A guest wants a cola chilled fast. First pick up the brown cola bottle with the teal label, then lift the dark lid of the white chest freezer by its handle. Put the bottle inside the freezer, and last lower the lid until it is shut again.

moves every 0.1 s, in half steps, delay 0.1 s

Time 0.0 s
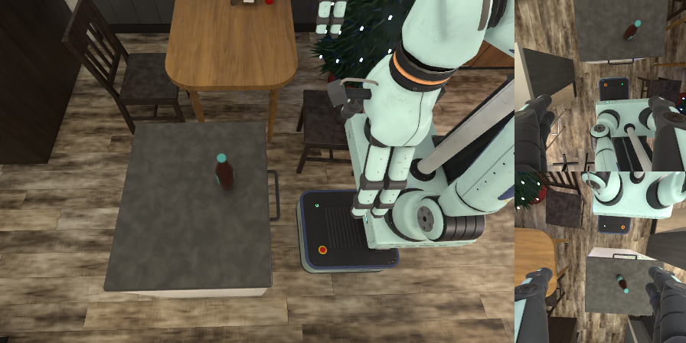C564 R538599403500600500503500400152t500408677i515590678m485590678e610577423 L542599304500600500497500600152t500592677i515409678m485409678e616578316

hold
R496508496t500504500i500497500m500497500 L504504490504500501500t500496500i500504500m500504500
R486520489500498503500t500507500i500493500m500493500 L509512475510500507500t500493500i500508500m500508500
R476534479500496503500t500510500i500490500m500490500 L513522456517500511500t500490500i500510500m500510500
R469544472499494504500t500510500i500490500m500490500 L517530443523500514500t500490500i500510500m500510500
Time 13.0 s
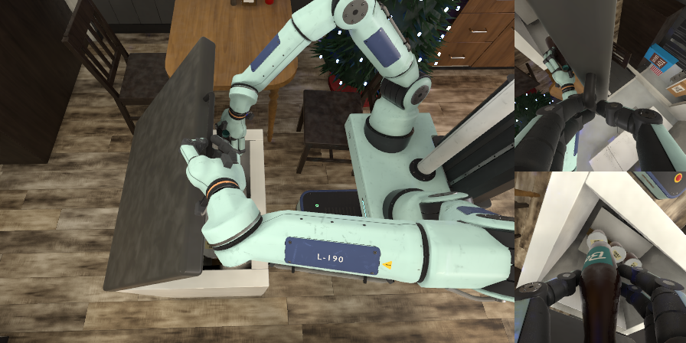C564 R472731386472595484556502417050t500462676i515537678m485533678e555604411 L472635331469547582417445500000t500504672i515485679m485480680e582595264

R448548484499522496500e456554448
R441560483499524496500
R443572486501522496500
R453580490501516496500
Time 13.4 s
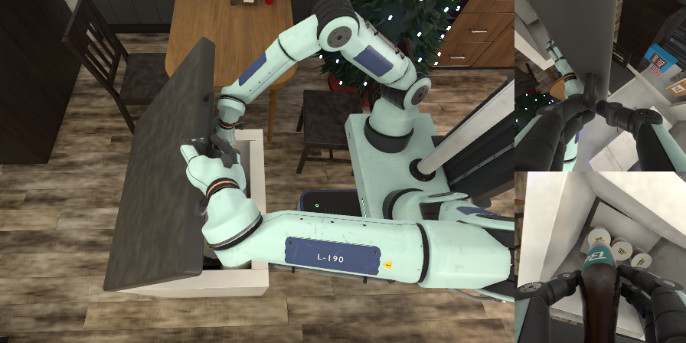C564 R462741383473595487543500410050t500462676i515537678m485533678e546615402 L472635331468547582417445500000t500504672i515485679m485480680e582595264

R466584491500512497500
R475586494501510499500
R480590494
R486592497500502500500
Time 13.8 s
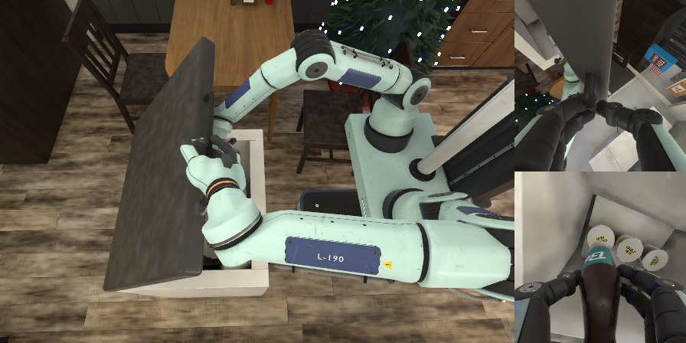C564 R453760380475596491534500406050t500462676i515537678m485533678e536632395 L472635331468547582417445500000t500504672i515485679m485480680e582595264

R493588501
R497578503e477564491
R500566500e483554491
R500552500e487542499
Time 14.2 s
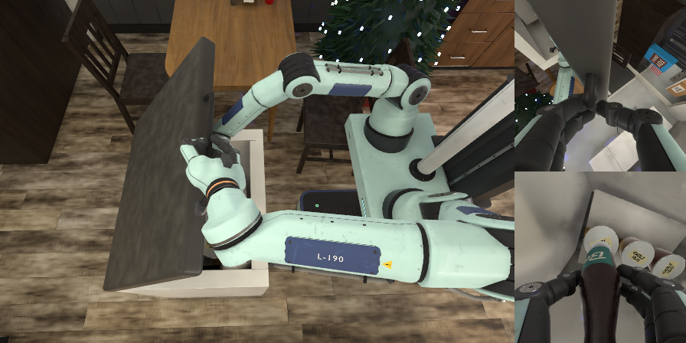C564 R451781380476597491533500406050t500462676i515537678m485533678e529651393 L472635331468547582417445500000t500504672i515485679m485480680e582595264

R500536503e492530500
R500524503e493522501
R501516501500502500500e494516500
R500510500e496512499
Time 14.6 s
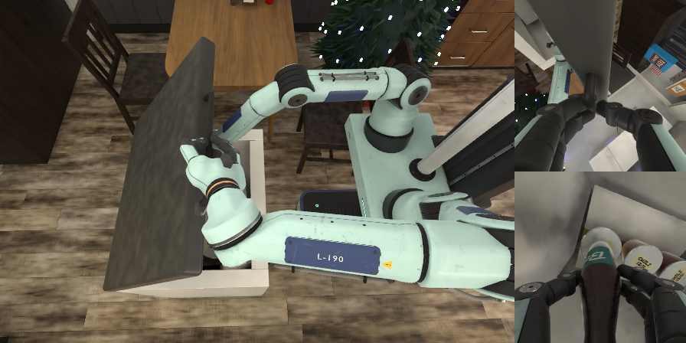C564 R451790380475597491533500405050t500462676i515537678m485533678e528657393 L472635331468547582417445500000t500504672i515485679m485480680e582595264

Re497504503
R501500501
hold
hold
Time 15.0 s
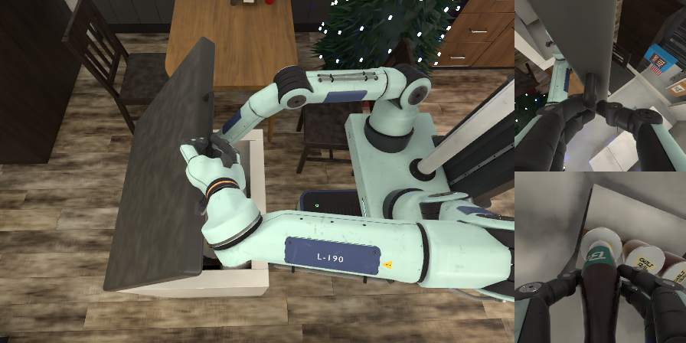C564 R451790380475597492532500405050t500462676i515537678m485533678e527657393 L472635331468547582417445500000t500504672i515485679m485480680e582595264

R500496500 L492482500
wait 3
R499500501t500519495i500484496m500484496 L494484500
Rt500503500i500497500m500497500
R501500501t500499500i500501500m500501500 L496486501
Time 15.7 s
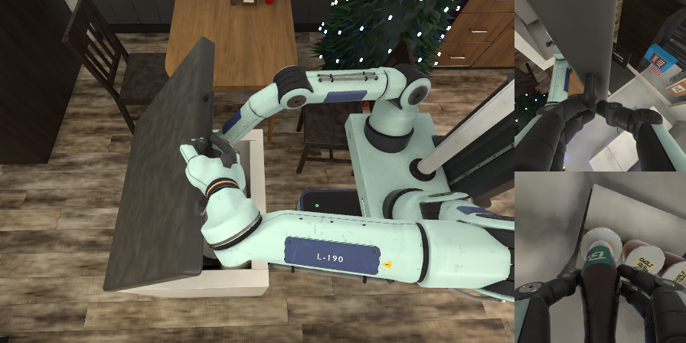C564 R451790380475597492532500405051t500462676i515537678m485533678e527658393 L472635331468547582417445500000t500504672i515485679m485480680e582595264

L497488500
Ri500501500m500501500
Rt500500499i500501500 L499488501500496503500
Rt500497500i500504500m500504500 L499490501
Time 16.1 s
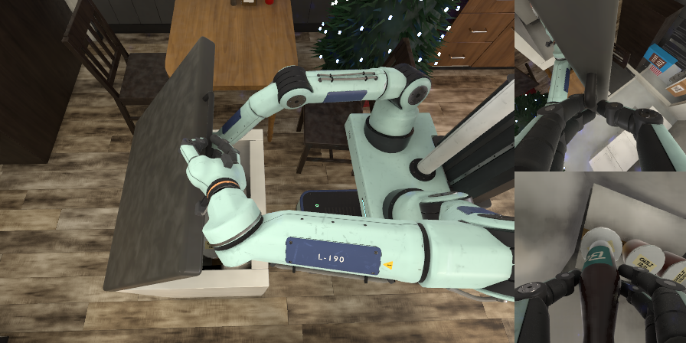C564 R451790380475597491532500405055t500459676i515539678m485535678e527658393 L472635331468547582417444499000t500505672i515486679m485481680e582594264

R503496500t500492500i500508500m500511500 L500490500
R508478503t500488500i500510500m500516499
R514456506t500493500i500507500m500510500 Lt500481489i500525488m500530487
R518430507t500498500i500503500m500504500
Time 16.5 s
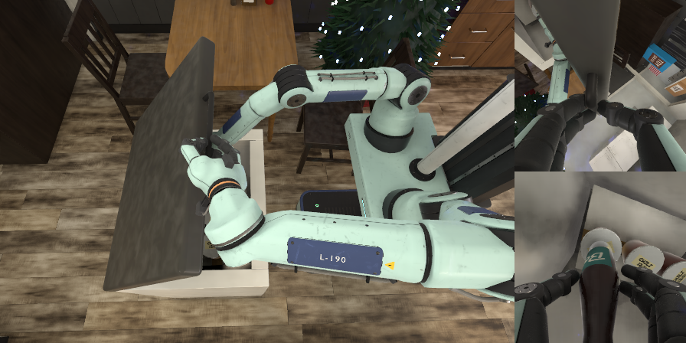C564 R452789380475597492532500405071t500452676i515546678m485545678e528655393 L472635331467547582417444499000t500506672i515487679m485482680e583594264

R523412509 L499490501
R525402511
R527400510
R530400510e542414503
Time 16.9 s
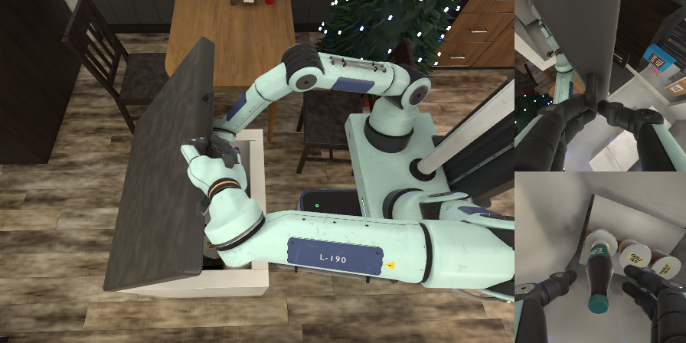C564 R456771382475596491532500405076t500450676i515548678m485549678e533638396 L472635331467547582417444499000t500506672i515487679m485482680e583594264

R535400510500498497500e547416502
R547406510501498496500e551418506
R559416511501496496500e555420510
R576432511501496493500
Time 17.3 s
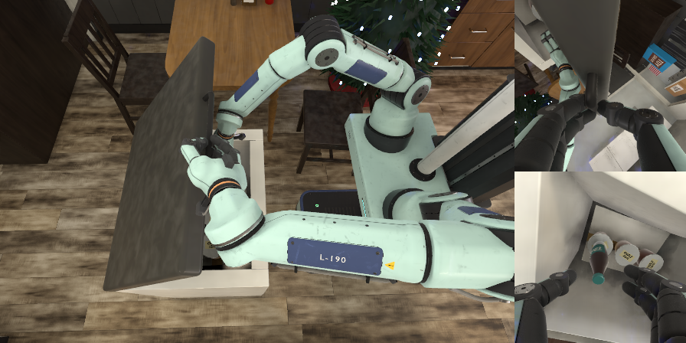C564 R464750383475596491533500406076t500450676i515548678m485549678e543619397 L472635331467547582417444499000t500506672i515487679m485482680e583594264

R589448510503496492500 L501492501
R596464512503494492500 L513502501501496504500
R600472510501494490500 L528516503500498508500
R603478510501496487500 L551540503499498513500i500522489m500527488
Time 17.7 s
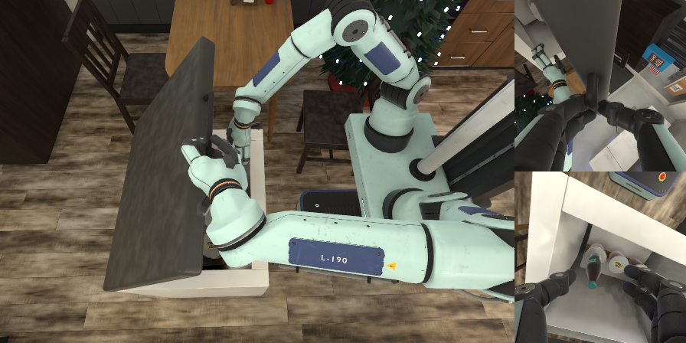C564 R482738386480598491537500407076t500450676i515548678m485549678e555604400 L473636331466546582418443498000t500508673i515488679m485484679e584594264

R605482509504496487500 L566558504499498516500
R605482509504496487500e551462500 L575572504499498518500
R605482509501496487500e551464503 L578580504500500520500
R600484510501496487500e549468507 L575584504499500518500
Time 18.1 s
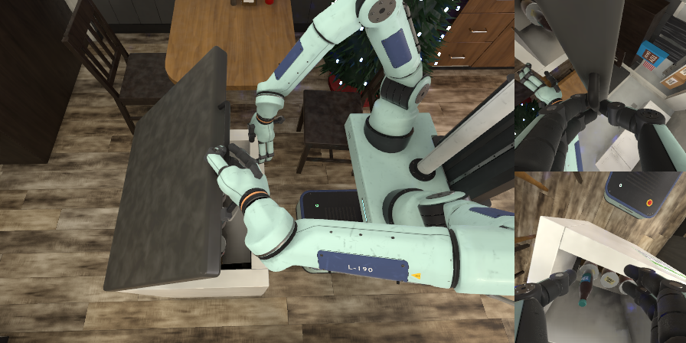C564 R505734387487599493540498408076t500450676i515548678m485549678e567595403 L484647331461541582426433498000t500508673i515489679m485484679e595590261

R595486510503496489500 L569582504499498518500
R582486509503498489500 L561580504497498517500
R569488507503498492500 L558580504499500516500
R554490506503498492500 L552580504499500516500
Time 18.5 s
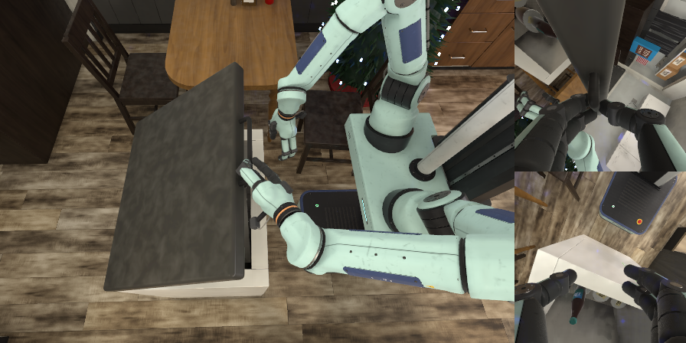C564 R525731389495600493542496409076t500450676i515548678m485549678e577588405 L498664331455535582436423498000t500508673i515489679m485484679e601589259

R544492504 L549582504499500516500e472534460
R535492504500500494500 L547584504499498516500e465550442
R520496503 L544586504499498516500e455562432
L541586504499500516500t500478487i500520490m500526489e446570438
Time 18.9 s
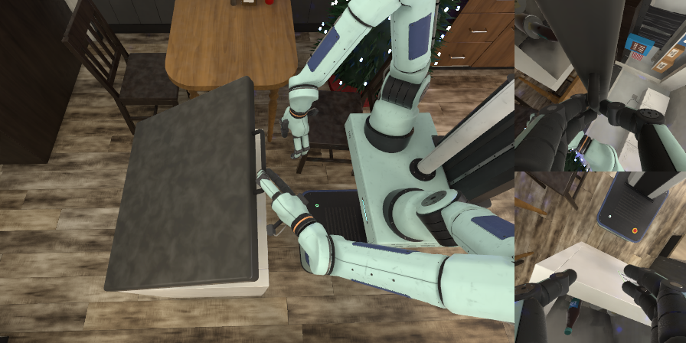C564 R536729390499600494542495409076t500450676i515548678m485549678e583585407 L509684332450529582448414498000t500508673i515489679m485484679e594598247

R500500500501500499500 L538588504499500518500e439580442
L535592504499498518500e435596440
L533594504499498516500e431608445
R499500501 L530598504499498516500e421612463
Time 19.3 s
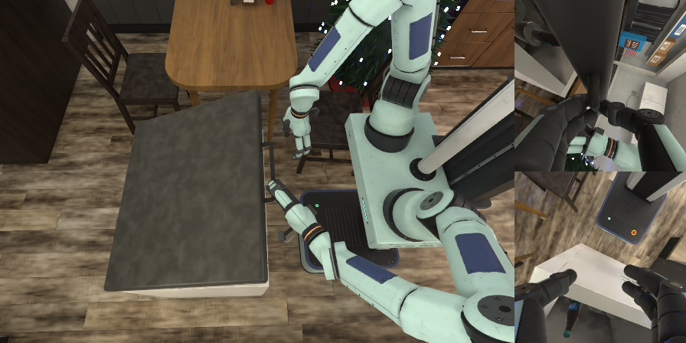C564 R536729390500600495542495409076t500450676i515548678m485549678e583585406 L516700332447522582459409499000t500508673i515489679m485484679e585611237

L527602504499498518500e412616480
L523606506497498520500e411624493
L517606506499498518500e418628503
L513602504500500517500e432632500
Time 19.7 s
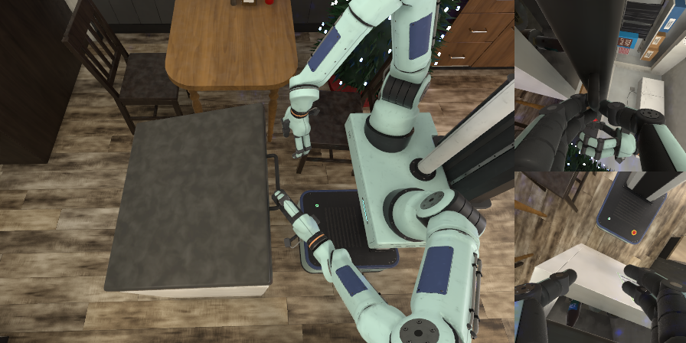C564 R536729390500600495542495409076t500450676i515548678m485549678e582585406 L521721332444515582473404499000t500508673i515489679m485484679e569635230

L510598504499500516500
L506586506497498514500
L503572506499498513500
L500556506500498508500
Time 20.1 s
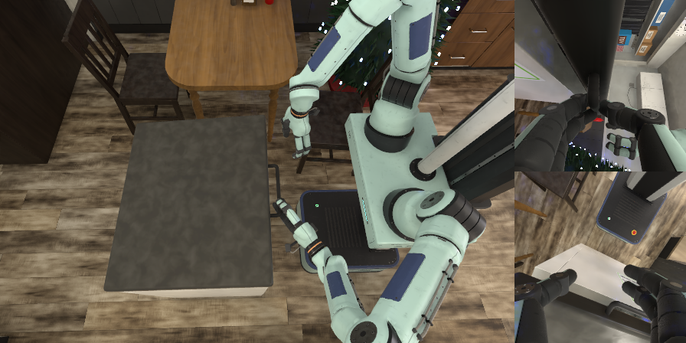C564 R536729390500600495542495409076t500450676i515548678m485549678e582585406 L523741332443508582485401500000t500508673i515489679m485484679e560660228

L499542504500498506500t500477487m500526489
L499528504500498506500
L499520504
L499516504500498503500
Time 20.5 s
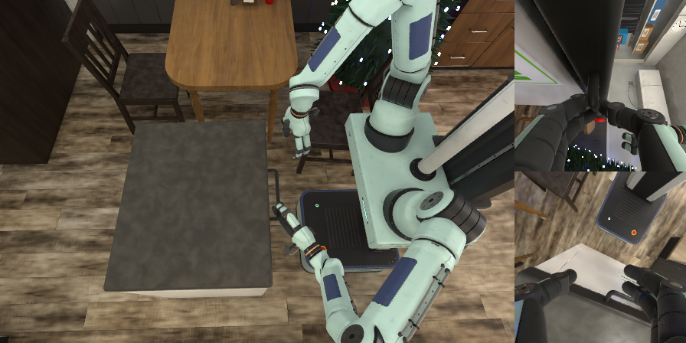C564 R536729390500600495542495409076t500450676i515548678m485549678e582585406 L524751332443505582492400500000t500508673i515489679m485484679e559673227

L499514504
L497512506501498501500
L499512504
hold
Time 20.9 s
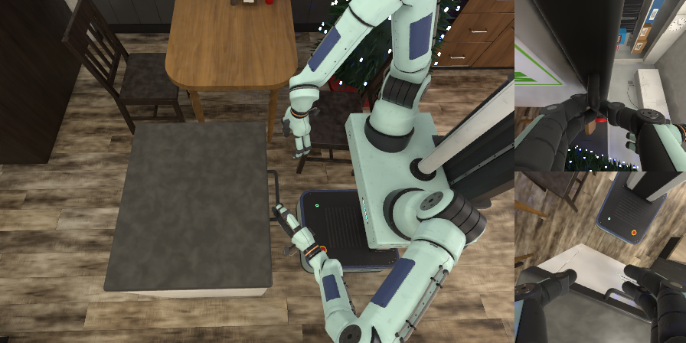C564 R536729390500600495542495409076t500450676i515548678m485549678e582585406 L524753332443503582494400500000t500509673i515489679m485484679e560676227

hold
Lt500476486i500518491m500524490
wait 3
R499500501
hold
hold
R499500501 L499518504t500487494i500509496m500512496
Lt500500501i500501500m500501500
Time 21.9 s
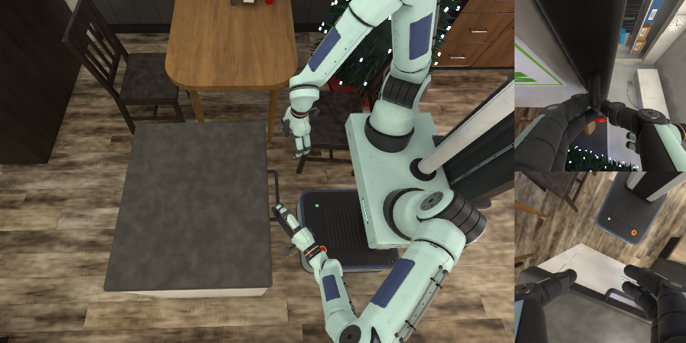C564 R536729390500600495542495409076t500450676i515548678m485549678e582585406 L524753332443503582494400500000t500510673i515490679m485485679e560677227

L500516503t500499500i500499500m500499500
L500512500t500498499i500497500m500497500
L501506499i500497500m500497500
Lt500496497m500497500
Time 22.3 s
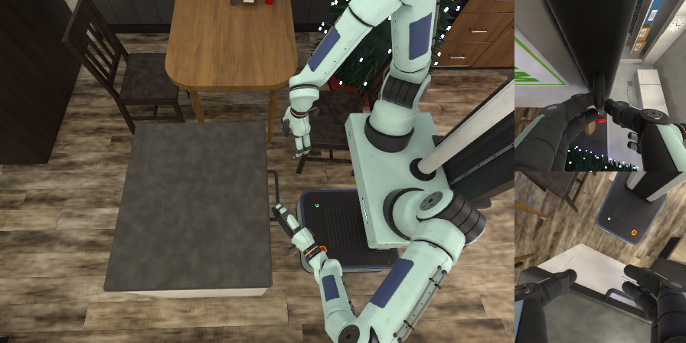C564 R536729391500600495542495409076t500450676i515548678m485549678e582585406 L524754332442503582494400499007t500516676i515489678m485485679e560678227

R499500501 L501504499t500499497i500495500m500494500
L507504496t500507500i500489500m500492500
L528504494t500514501i500486500m500491500
L551502494t500520501i500486499m500490499
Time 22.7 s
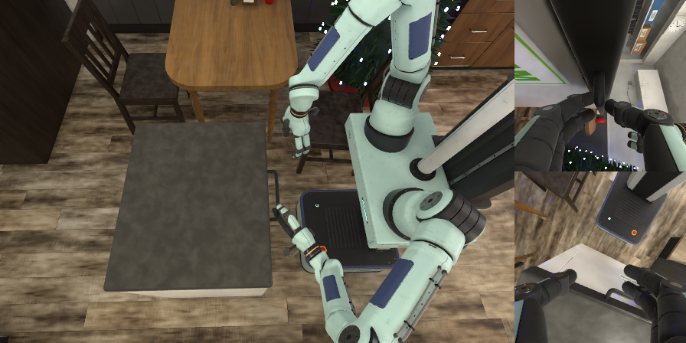C564 R536729391500600495542495409076t500450676i515548678m485549678e582585407 L525755332442504581494400500018t500520674i515482678m485478679e560678226

L568500495t500516501i500487499m500490499
L574498495t500512501i500488500m500489499
L566498496t500509501i500488500m500489500
L552498496t500506501m500492500
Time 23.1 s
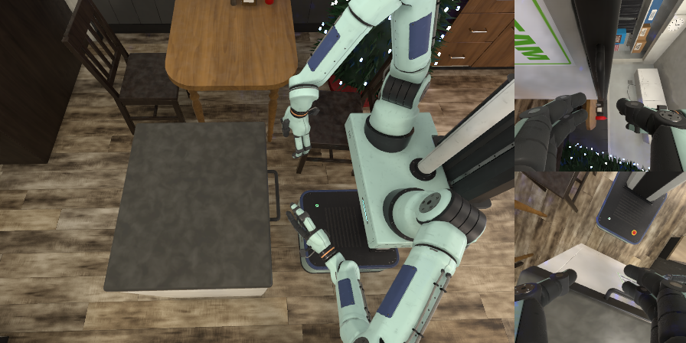C564 R536729391500600495542495410076t500450676i515548678m485549678e582585407 L539755330442504581493400500051t500540676i515466678m485466678e567682221

L530500499t500502500i500495500
Lt500499500
hold
hold
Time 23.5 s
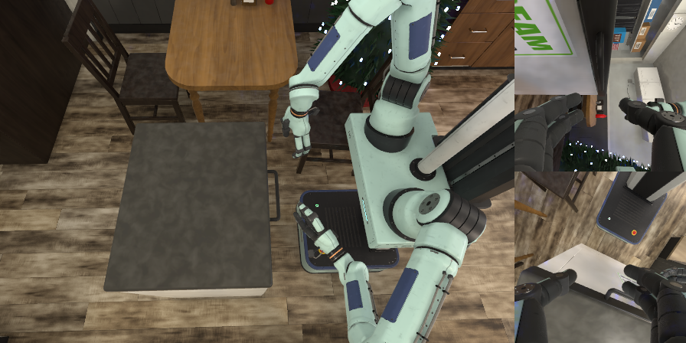C564 R536729391500600495542495409076t500450676i515548678m485549678e582585407 L545755330442504581493400500060t500543676i515460678m485460678e571684218

hold
hold
hold
L500502500
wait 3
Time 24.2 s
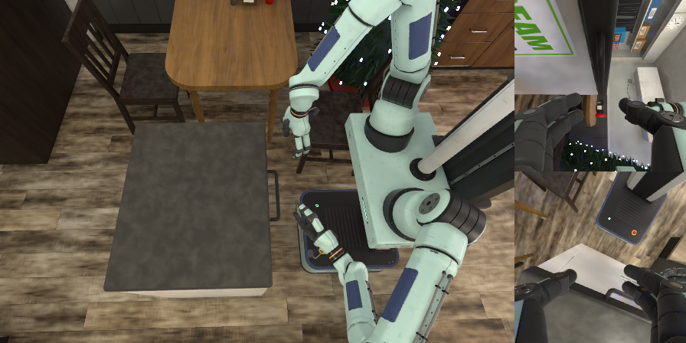C564 R536729391500600495542495409076t500450676i515548678m485549678e582585407 L545755330442504581493400500060t500542676i515460678m485460678e571684218

hold
hold
hold
hold
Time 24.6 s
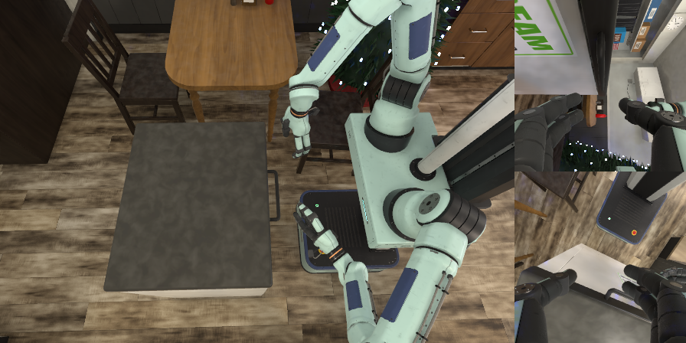C564 R536729391500600495542495409076t500450676i515548678m485549678e582585407 L545755330442504581493400500060t500542676i515460678m485460678e571684218

hold
hold
hold
hold
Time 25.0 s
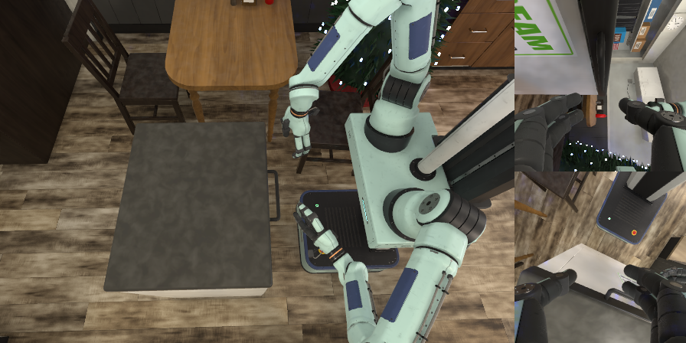C564 R536729391500600495542495409076t500450676i515548678m485549678e582585407 L545755330442504581493400500060t500542676i515460678m485460678e571684218

done
